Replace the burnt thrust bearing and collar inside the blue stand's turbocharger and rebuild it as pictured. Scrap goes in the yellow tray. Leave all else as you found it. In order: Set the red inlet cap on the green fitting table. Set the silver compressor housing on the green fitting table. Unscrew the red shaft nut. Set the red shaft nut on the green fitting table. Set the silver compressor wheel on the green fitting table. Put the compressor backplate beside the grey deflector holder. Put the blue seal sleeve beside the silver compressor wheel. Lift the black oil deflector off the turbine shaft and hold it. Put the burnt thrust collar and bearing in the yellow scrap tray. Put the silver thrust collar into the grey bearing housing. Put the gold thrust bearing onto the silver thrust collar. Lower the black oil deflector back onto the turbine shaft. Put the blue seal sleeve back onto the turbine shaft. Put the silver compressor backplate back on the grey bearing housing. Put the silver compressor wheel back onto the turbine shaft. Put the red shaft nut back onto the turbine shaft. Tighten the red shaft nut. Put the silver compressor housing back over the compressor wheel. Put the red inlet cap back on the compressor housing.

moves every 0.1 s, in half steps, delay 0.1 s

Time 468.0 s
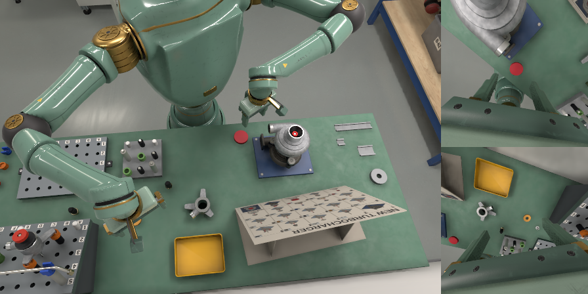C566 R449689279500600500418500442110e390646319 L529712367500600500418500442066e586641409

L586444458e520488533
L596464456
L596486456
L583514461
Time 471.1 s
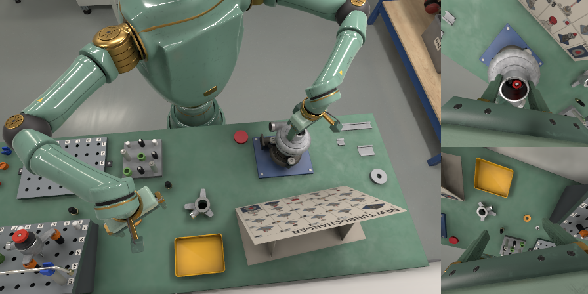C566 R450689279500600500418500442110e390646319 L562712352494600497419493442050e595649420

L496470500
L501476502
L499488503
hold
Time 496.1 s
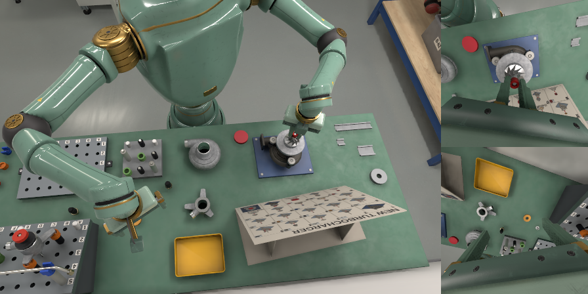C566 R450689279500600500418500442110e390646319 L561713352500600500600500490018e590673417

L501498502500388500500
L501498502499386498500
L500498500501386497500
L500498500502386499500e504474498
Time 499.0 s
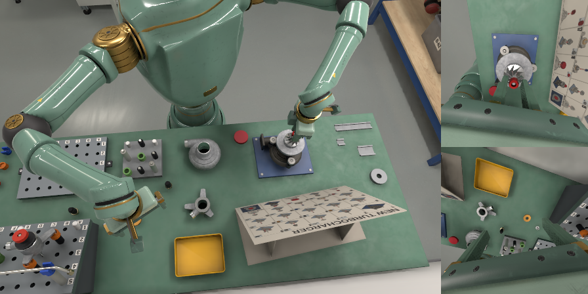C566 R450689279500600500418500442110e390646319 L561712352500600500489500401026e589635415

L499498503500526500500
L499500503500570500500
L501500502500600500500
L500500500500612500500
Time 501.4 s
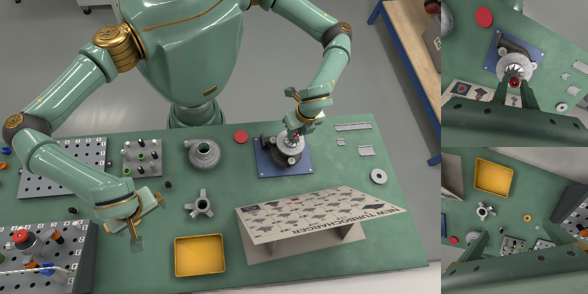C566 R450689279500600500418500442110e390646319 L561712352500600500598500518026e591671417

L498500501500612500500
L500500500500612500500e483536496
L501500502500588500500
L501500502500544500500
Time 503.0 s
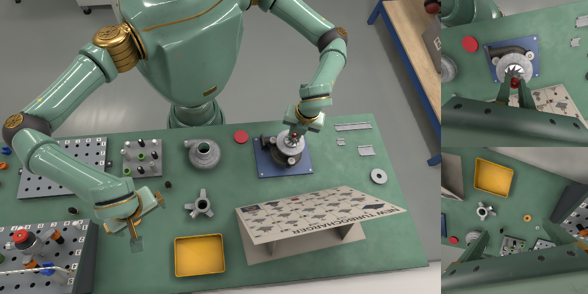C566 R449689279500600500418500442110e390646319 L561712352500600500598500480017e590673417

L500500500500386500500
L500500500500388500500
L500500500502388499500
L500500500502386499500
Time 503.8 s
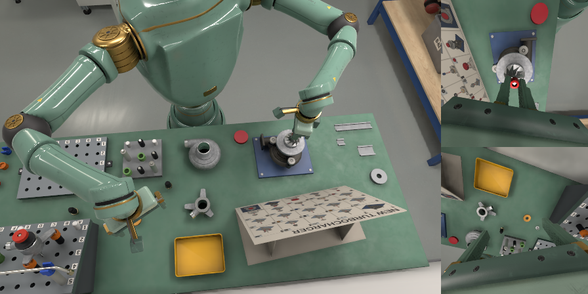C566 R449689279500600500418500442110e390646319 L561712352500600500510500599017e593660417

L498498501502388499500
L500498500502388499500
L501498502500388500500
L501498502500386500500
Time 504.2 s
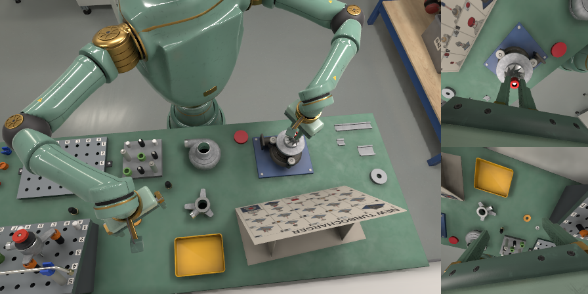C566 R450689279500600500418500442110e390646319 L561712352500600500433500574017e593653417

L498498501502386499500
L498498501502388499500
L498498501500386500500e497478499
L501498502500386500500
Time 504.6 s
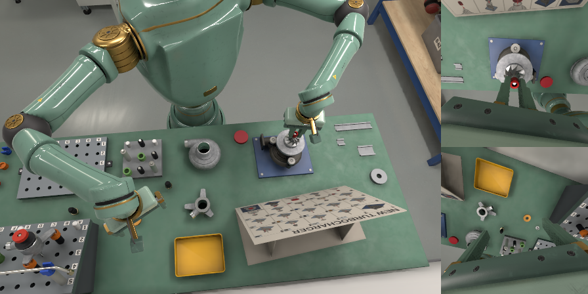C566 R450689279500600500418500442110e390646319 L561712352500600500400500499017e592647416

L501498502500386500500
L500498500500386500500
L500498500502388499500
L500498500502388499500
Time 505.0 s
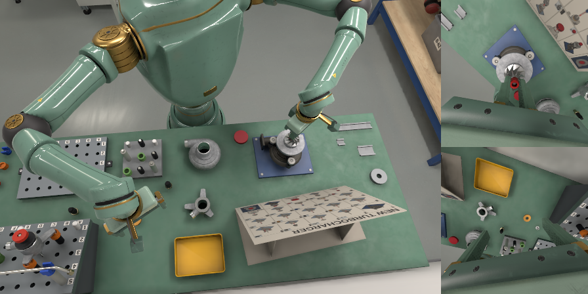C566 R450689279500600500418500442110e390646319 L561712352500600500434500425017e591641416

L498498501500412500500
L499498503500456500500
hold
L500498500
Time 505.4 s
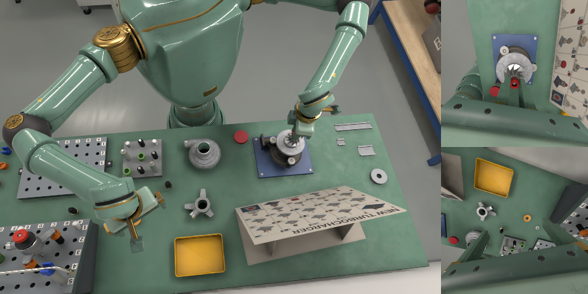C566 R450689279500600500418500442110e390646319 L561712352500600500488500401017e590636415

L500498500500500500500
L498498501500500500510
L498498501500500500509
hold
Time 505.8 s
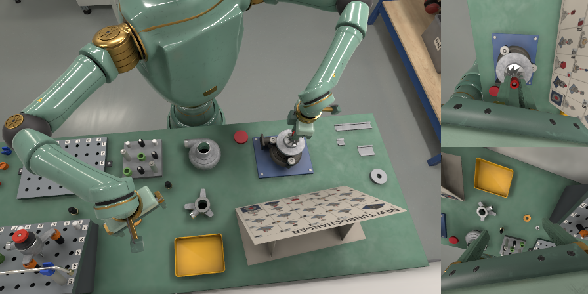C566 R450689279500600500418500442110e390646319 L561712352500600500489500401028e590636415

L501500502
L501500502500526500500
L501500502500570500500
L500500500500600500500
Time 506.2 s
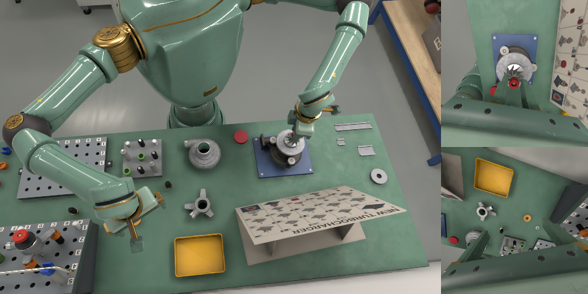C566 R450689279500600500418500442110e390646319 L561712352500600500481500402026e590636415

L500500500498610501500
L500498500498614501500
L499498503500614500500
L501500502500614500500
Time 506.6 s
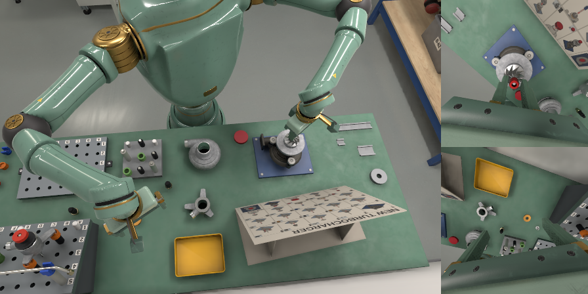C566 R450689279500600500418500442110e390646319 L561712352500600500412500452026e592645416

L501500502500612500500
L501500502500612500500
L498500501500614500500
L498500501500614500500
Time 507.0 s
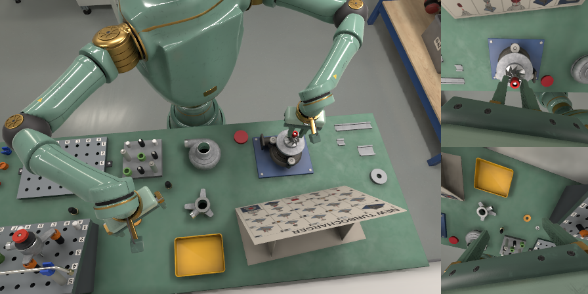C566 R450689279500600500418500442110e390646319 L561712352500600500403500523026e593650417

L500500500500614500500
L500500500500612500500
L500500500500614500500
L498500501498614501500
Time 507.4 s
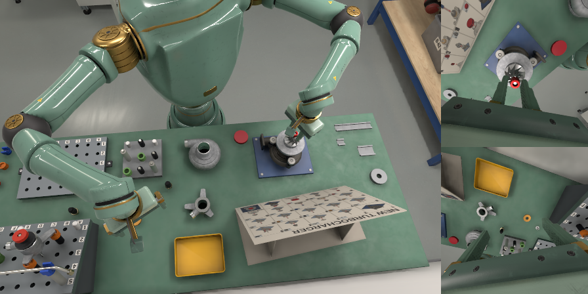C566 R450689279500600500418500442110e390646319 L561712352500600500452500588026e593656417

L499500503498614501500
L501500502500614500500
L500500500500612500500
L498500501500612500500
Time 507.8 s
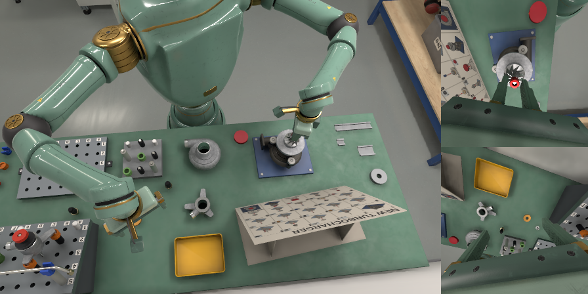C566 R450689279500600500418500442110e390646319 L561712352500600500534500594026e593662417

L499500503500614500500
L501498502500614500500e491536499
L500498500500612500500
L500500500500612500500
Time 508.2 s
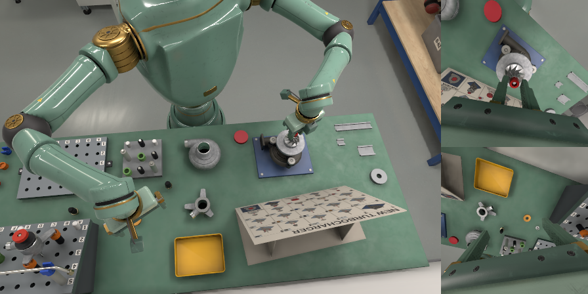C566 R450689279500600500418500442110e390646319 L561712352500600500593500538026e591669417

L498500501501612502500
L498500501501614502500
L500500500498612501500
L500500500498588501500
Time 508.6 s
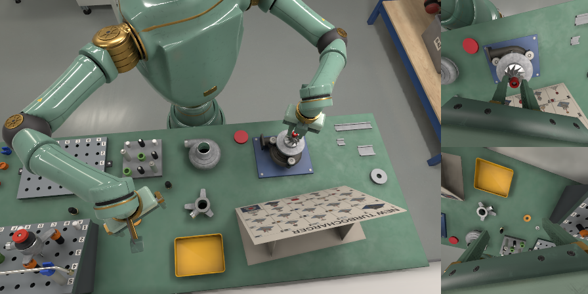C566 R450689279500600500418500442110e390646319 L561712352500600500590500457026e589675416

L501500502500544500500
L501500502500512500500
Le497508499
L498498501500498500482
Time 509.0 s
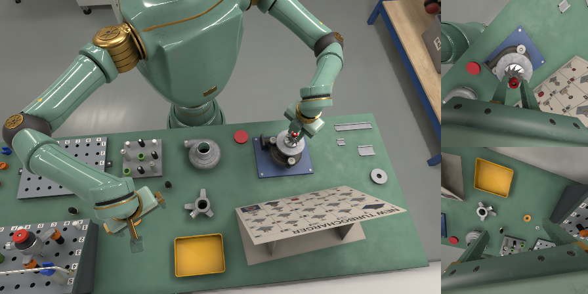C566 R450689279500600500418500442110e390646319 L561712352500600500566500425026e587679416

hold
hold
hold
L501498502500476500500
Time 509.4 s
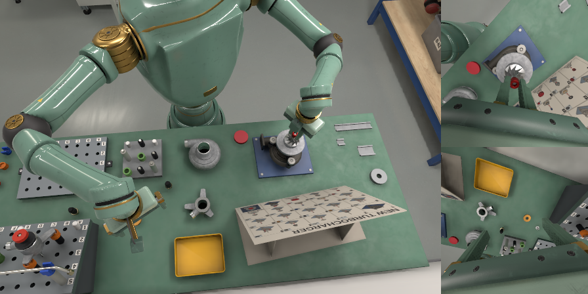C566 R450689279500600500418500442110e390646319 L561712352500600500566500425018e587679416

L501498502500430500500
L501498502499398498500
L500498500501390497500
L500496500500388500500e509470501
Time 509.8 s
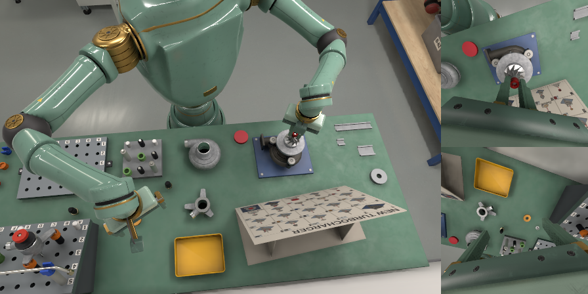C566 R450689279500600500418500442110e390646319 L561712352500600500595500469018e589675417

L501496502500386500500
L501496502499386498500
L500496500501386497500
L500496500502388499500
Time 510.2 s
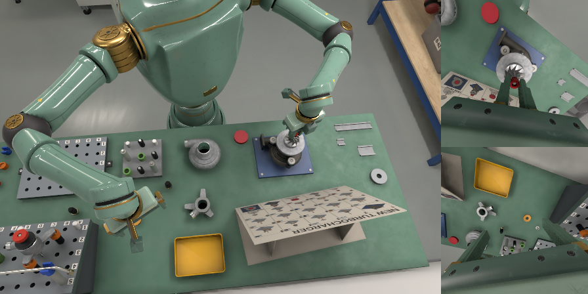C566 R450689279500600500418500442110e390646319 L561712352500600500586500551018e591669417

L501496502500388500500
L501494502500386500500
L500494500500386500500e504470500
L498494501501388497500
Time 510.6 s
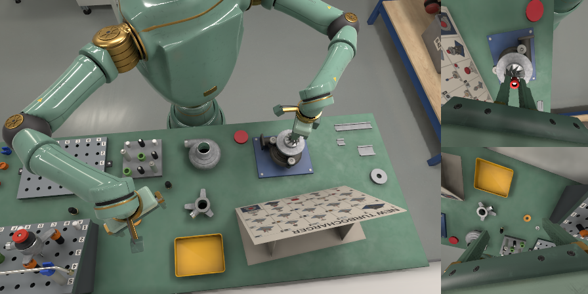C566 R450689279500600500418500442110e390646319 L561712352500600500520500598018e593661417

L498494501501386497500
L498494501500386500500
L501494502500388500500
L501492502500386500500
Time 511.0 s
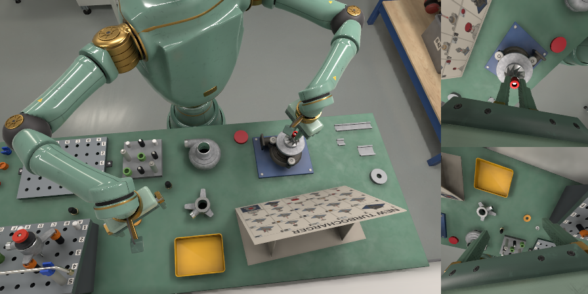C566 R450689279500600500418500442110e390646319 L561712352500600500441500580018e593655417

L498492501500388500500
L498492501501388497500
L499494503502386499500
L501498502500388500500
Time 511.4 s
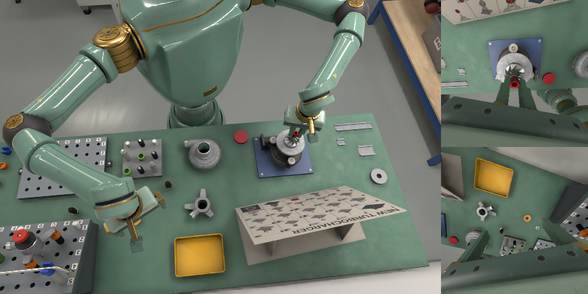C566 R449689279500600500418500442110e390646319 L561711352500600500400500510018e593647416

L500500500500388500500
L500498500500410500500
L500498500500456500500
hold
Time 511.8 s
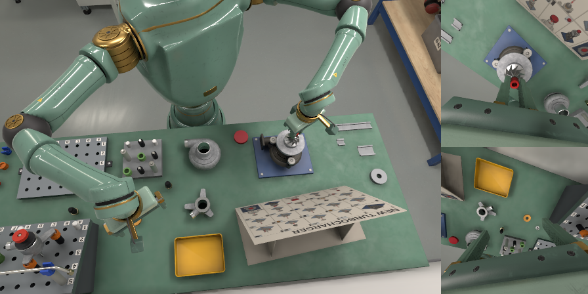C566 R449689279500600500418500442110e390646319 L561711352500600500418500443018e591641416

L501500502500500500500
hold
L498492501
L498478501
L500462500
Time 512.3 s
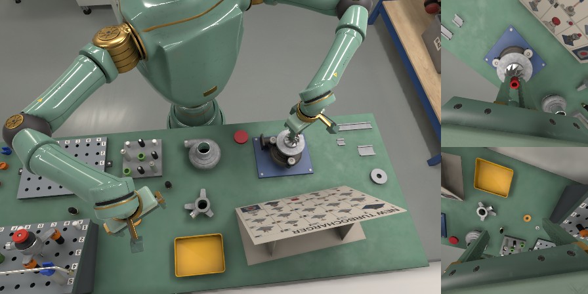C566 R450689279500600500418500442110e390646319 L561711352500600500418500442018e591640416

L501448502
L512442508
L531446517
L557466533
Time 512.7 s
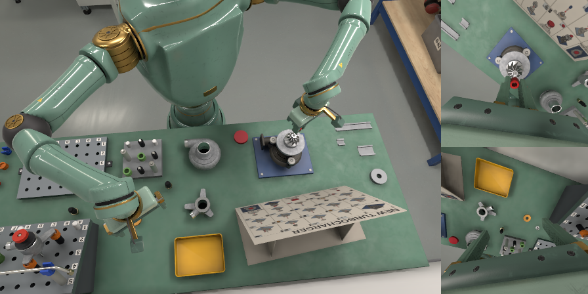C566 R449689279500600500418500442110e390646319 L562701352500600500418500442018e591635418

L579492545
L590520551
L588542550
L577562544
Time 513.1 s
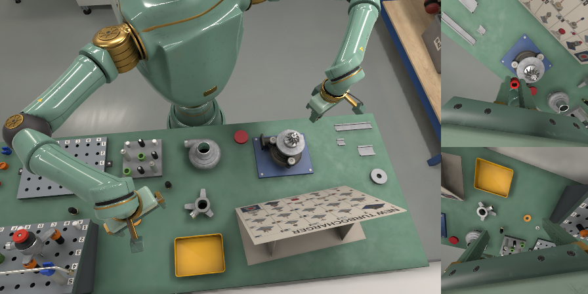C566 R450689279500600500418500442110e390646319 L577698361499600500418499442018e597635430

L562580535
L548592528
L537602521
L526606515
